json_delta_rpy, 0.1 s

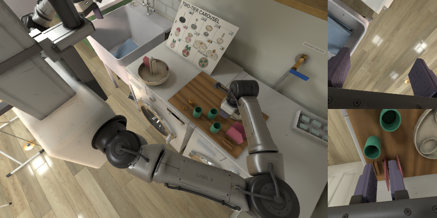R 440 -401 166, 0 0 -100, 99 -11 0, 22. L 375 377 320, 8 -20 -98, -94 -34 0, 94. Base. Camera 37 -388 770, 35 31 -88, 64 -77 -2

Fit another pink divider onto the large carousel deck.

{"right": {"position": {"x": -2.5, "y": -21.5, "z": -5.0}}}
